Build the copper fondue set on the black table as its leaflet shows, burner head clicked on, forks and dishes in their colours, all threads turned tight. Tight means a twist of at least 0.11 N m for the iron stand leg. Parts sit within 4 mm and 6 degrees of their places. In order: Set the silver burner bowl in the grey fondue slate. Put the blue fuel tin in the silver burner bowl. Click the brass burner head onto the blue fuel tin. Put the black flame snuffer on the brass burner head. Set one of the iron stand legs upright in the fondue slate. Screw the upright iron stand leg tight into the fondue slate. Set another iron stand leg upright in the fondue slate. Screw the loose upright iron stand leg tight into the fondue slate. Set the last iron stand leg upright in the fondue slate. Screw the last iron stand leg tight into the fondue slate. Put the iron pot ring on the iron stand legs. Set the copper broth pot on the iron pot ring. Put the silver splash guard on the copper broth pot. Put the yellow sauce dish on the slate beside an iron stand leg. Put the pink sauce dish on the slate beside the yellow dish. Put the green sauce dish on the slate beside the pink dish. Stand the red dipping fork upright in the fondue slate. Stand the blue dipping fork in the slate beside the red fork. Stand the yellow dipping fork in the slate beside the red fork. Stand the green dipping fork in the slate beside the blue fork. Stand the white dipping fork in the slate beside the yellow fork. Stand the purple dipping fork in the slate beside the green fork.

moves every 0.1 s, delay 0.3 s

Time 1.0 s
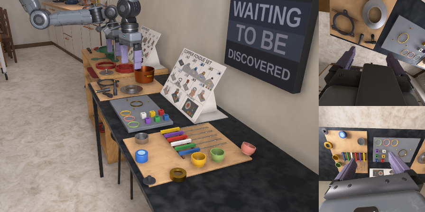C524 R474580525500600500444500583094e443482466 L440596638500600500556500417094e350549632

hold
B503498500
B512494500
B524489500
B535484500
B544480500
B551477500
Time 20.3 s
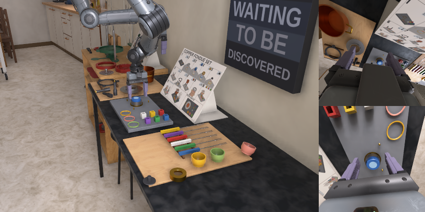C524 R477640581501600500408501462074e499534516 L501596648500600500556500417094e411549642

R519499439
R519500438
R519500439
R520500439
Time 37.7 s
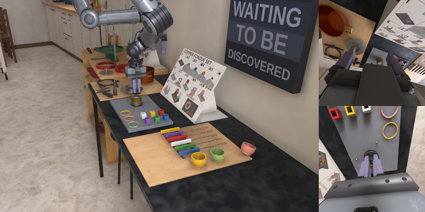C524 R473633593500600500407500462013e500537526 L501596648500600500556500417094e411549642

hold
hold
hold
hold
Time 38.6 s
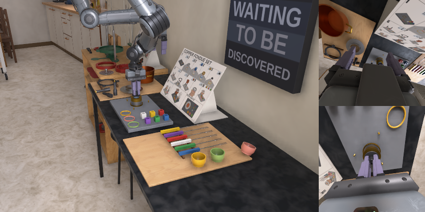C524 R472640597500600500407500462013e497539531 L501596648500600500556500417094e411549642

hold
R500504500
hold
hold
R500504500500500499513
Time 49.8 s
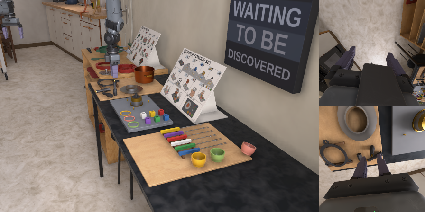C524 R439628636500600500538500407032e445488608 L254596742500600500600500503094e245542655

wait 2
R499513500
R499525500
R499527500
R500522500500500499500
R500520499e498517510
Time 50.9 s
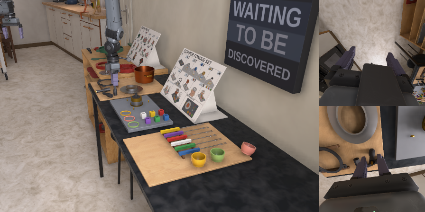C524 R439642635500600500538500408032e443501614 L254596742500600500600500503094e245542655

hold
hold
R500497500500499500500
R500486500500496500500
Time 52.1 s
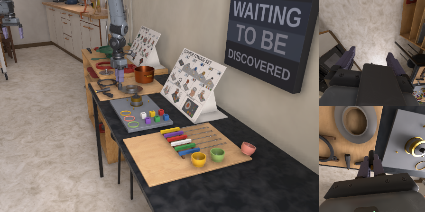C524 R452633627500600500576500435016e445490609 L254596742500600500600500503094e245542655

R539494475500467500500
R538494475500467499500
R538495476500467499500
R536498476499469500500
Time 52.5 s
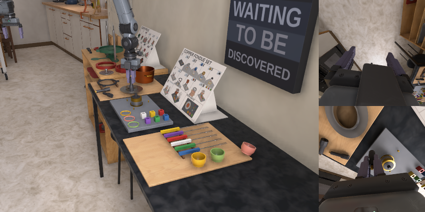C524 R469631616500600501598500480016e445489608 L254596742500600500600500503094e245542655

R531502480499473500500
R520511488500483499500
R507519495500493499500
R500515499
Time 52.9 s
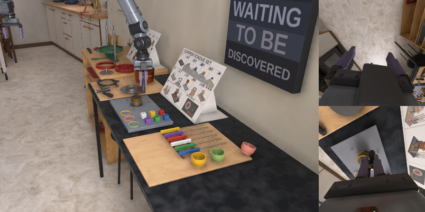C524 R485629605500600500596500528016e444495611 L254596742500600500600500503094e245542655

hold
hold
hold
hold
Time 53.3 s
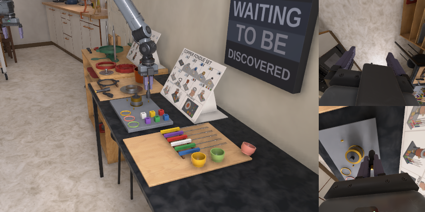C524 R488635603500600500592500539016e443503614 L253596742500600500600500503094e245542655

R500506501
R500511501500500501500
R499513501
R500512500
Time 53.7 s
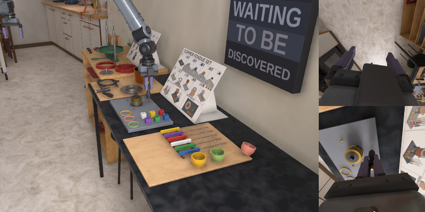C524 R488635603500600500592500538016e442504615 L254596742500600500600500503094e245542655

R500507500
hold
hold
hold
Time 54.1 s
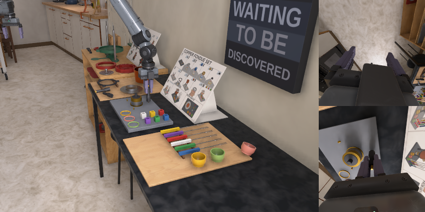C524 R488641603499600500592501538016e440511617 L254596742500600500600500503094e245542655

hold
R500501500500522500500
R500501500500544500500
R500501500500550500500
R500501499500551500500
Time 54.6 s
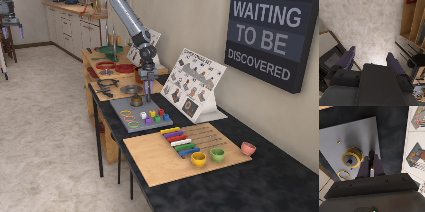C524 R488641603499600500594500534016e439511617 L254596742500600500600500503094e245542655

R500501499500552500500
R500501499500552500500
R500501499500551500500
R499501499500551500500
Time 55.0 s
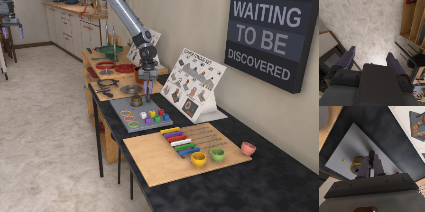C524 R488641603500600501591500459016e438512615 L254596742500600500600500503094e245542655

R499501499500552500500
R499501500500552500500
R499501500500551500500
R499501500500551500500
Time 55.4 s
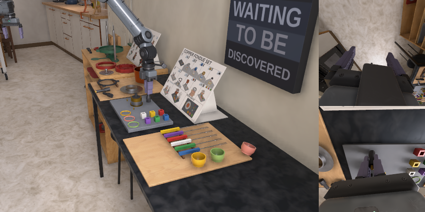C524 R489641603500600501536500407016e436514614 L254596742500600500600500503094e245542655

R499501500500551500500
R499501500500551500500
R499501500500551500500
R499501501500547500500e497510512
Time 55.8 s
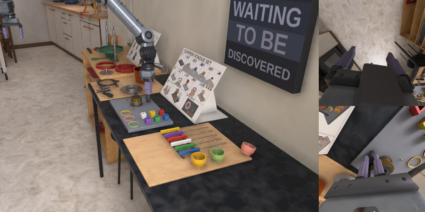C524 R489641603501600500458500409016e435517615 L254596742500600500600500503094e245542655

R499501501500529500500e499506509
hold
hold
hold
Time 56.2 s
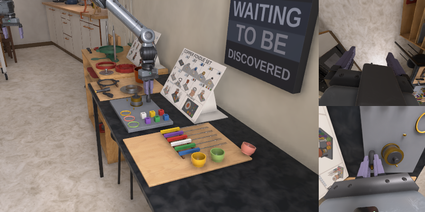C524 R488641603500600500409500459016e433521618 L254596742500600500600500503094e245542655

hold
R499501501500499500510
R499501501500499500509
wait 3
R501500500500500500500
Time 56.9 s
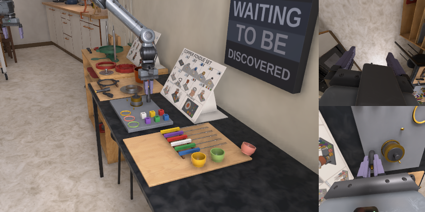C524 R488641603500600500408500462016e433521618 L254596742500600500600500503094e246542655

R502500499500487500500
R501500500500464500500
R501499500500448500500
R500500499500444500500
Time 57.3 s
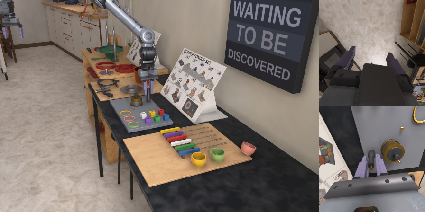C524 R488641603500600500409500459025e433521619 L254596742500600500600500503094e246542655

R500500500500444500500
R500500501500443500500
R500500500501443500500
R500500500501444500500
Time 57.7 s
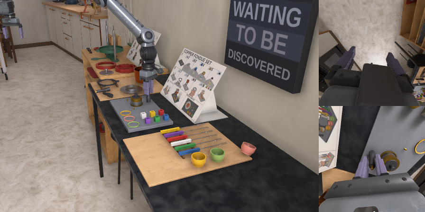C524 R488641603500600500463500407025e435516615 L254596742500600500600500503094e246542655

R500500500500444500500
R501500500500443500500
R500500500500443500500
R499500500501444500500
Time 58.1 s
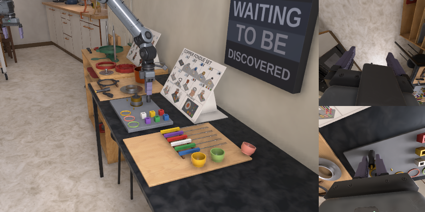C524 R488641603500600500548500412025e437513615 L254596742500600500600500503094e246542655

R500499500501444500500
R500500501500444500500
R500500500500443500500
R500500500500443500500
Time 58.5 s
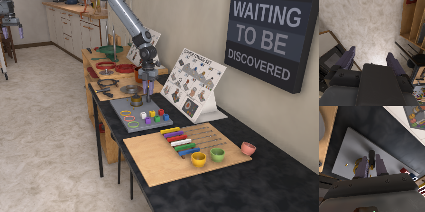C524 R488641603499600501598501480025e439512616 L254596742500600500600500503094e246542655

R500500500500444500500
R500500500500444500500
R500500500500456500484
R500500500500480500500
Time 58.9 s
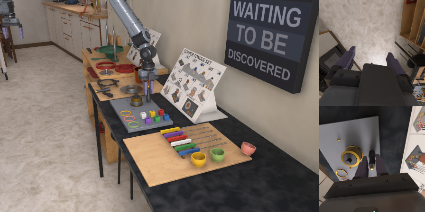C524 R488641603499600500578501562025e440511619 L254596742500600500600500503094e246542655

R500500500500496500500
hold
hold
R500500500500500500500
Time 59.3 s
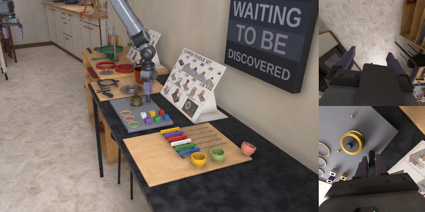C524 R488641603500600500538501592022e440511620 L254596742500600500600500503094e246542655

R500500500500513500500
R500500500500536500500
R500500500500552500500
R500500500500556500500
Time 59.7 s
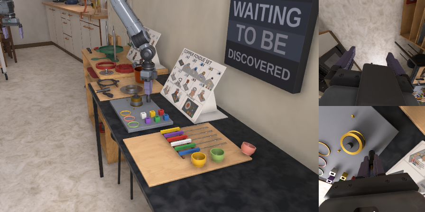C524 R488641603500600500540500591015e440511620 L254596742500600500600500503094e246542655

R500500500500557500500
R500500500500557500500
R500500500500557500500
R500500500500556500500
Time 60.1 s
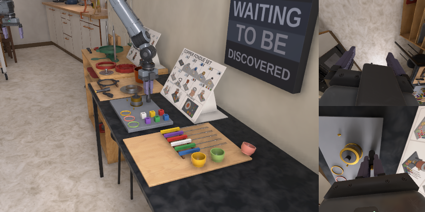C524 R488641603499600500593501537015e439511617 L254596742500600500600500503094e246542655

R500500500500556500500
R500500500500557500500
R500500500500557500500
R500500500500556500500
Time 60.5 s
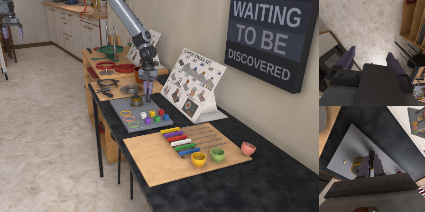C524 R488641603500600500588500453015e438512616 L254596742500600500600500503094e246542655

R500500500500556500500
R500500500500557500500
R500500500500557500500
R500500500500556500500
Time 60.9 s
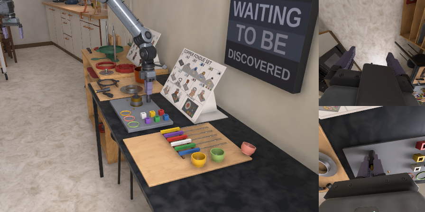C524 R488641603500600500520500402015e436515615 L254596742500600500600500503094e246542655

R500500500500556500500
R500500500500557500500
R500500500500544500500
R500500501500520500500
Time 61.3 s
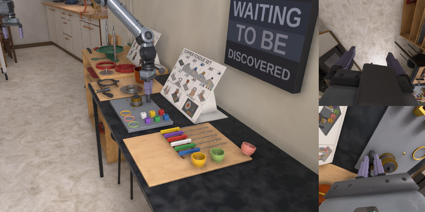C524 R488641603500600500438500422015e434519616 L254596742500600500600500503094e245542655

hold
R500500500500500500500
hold
hold
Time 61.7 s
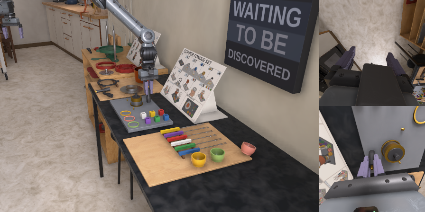C524 R488641603500600500408500462015e433521619 L254596742500600500600500503094e245542655

R500500501500500500510
R500500501500500500509
hold
hold
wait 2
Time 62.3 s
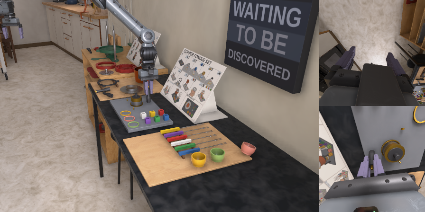C524 R488641603500600500408500462025e433521619 L254596742500600500600500503094e246542655

R500500499500487500500
R501500500500464500500
R501500499500448500500
R500500500500444500500
R499500500500443500500
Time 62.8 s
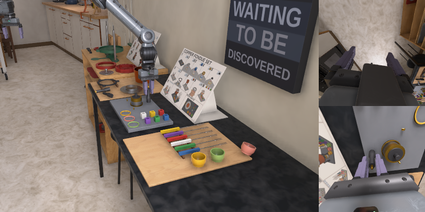C524 R488641603500600500415500448024e434520617 L254596742500600500600500503094e246542655

R500500500500443500500
R500500500500444500500
R500500500501444500500
R500500500501444500500
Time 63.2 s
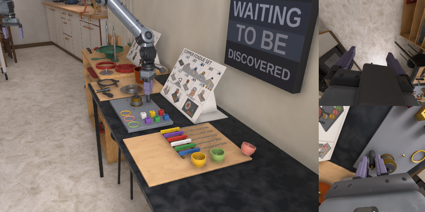C524 R488641603500600500485500401024e436515615 L254596742500600500600500503094e246542655

R500500500500444500500
R500500500500443500500
R500500500500443500500
R500500500500444500500
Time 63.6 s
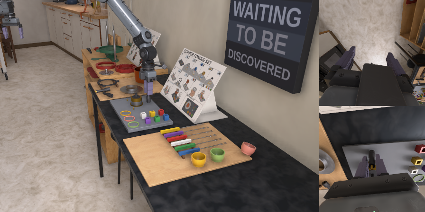C524 R488641603500600500565500424024e438513616 L254596742500600500600500503094e246542655

R500500500501444500500
R500500500501443500500
R500500500500444500500
R500500501500444500500
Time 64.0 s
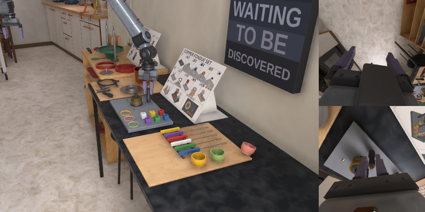C524 R488641603499600500600500502024e439512617 L254596742500600500600500503094e246542655

R500500500500443500500
R500500499500456500484
R500500500500480500500
hold
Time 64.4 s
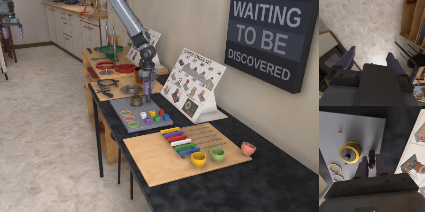C524 R488641603499600500563500578024e440512620 L254596742500600500600500503094e246542655

R500500500
hold
hold
R500500500500513500500
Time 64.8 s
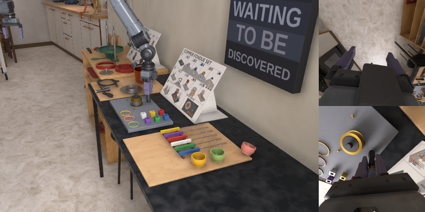C524 R488641603499600500538500592016e440512620 L254596742500600500600500503094e246542655

R500500500500536500500
R500500500500552500500
R500500500500556500500
R500500500500557500500
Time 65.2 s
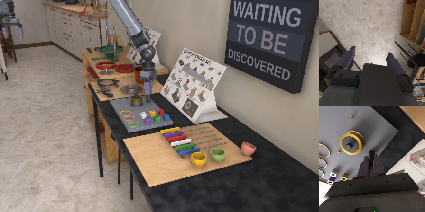C524 R488641603499600500552500585016e440512620 L254596742500600500600500503094e246542655

R500500500500557500500
R500500500500556500500
R500500500500556500500
R500500500500557500500
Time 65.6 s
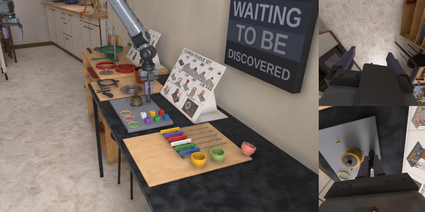C524 R488641603500600500599500516016e439512617 L254596742500600500600500503094e246542655

R500500500500557500500
R500500500500556500500
R500500500500556500500
R500500500500557500500
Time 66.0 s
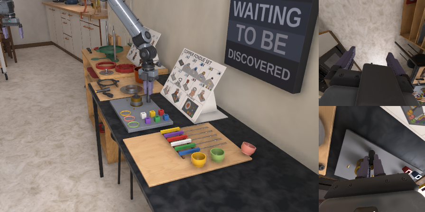C524 R488641603500600501575500434016e438513615 L254596742500600500600500503094e246542655

R500500500500557500500
R500500500500556500500
R500500500500556500500
R501500500500557500500
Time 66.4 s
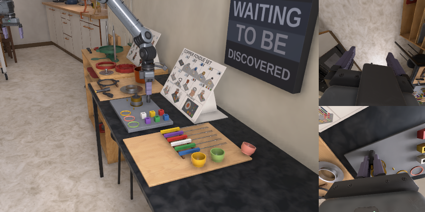C524 R488641603500600500498500400016e436515615 L254596742500600500600500503094e246542655

R501500500500557500500
R500500500500543500500
R500500500500520500500
hold
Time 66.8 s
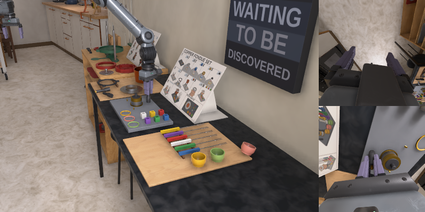C524 R488641603500600500422500437016e434520618 L254596742500600500600500503094e245542655

R500500500500500500500
hold
hold
R500500500500500500510
